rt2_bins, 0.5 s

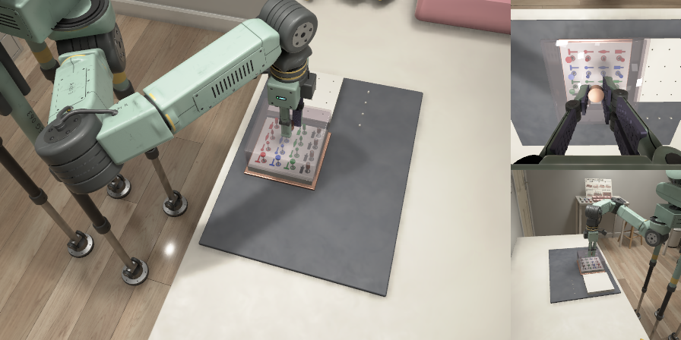R 637 26 892, 0 0 -100, -9 100 0, 20. Base. Camera 856 -524 1628, -27 48 -83, 92 40 -6

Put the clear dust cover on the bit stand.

0 128 128 122 128 128 126 254 128 128 128
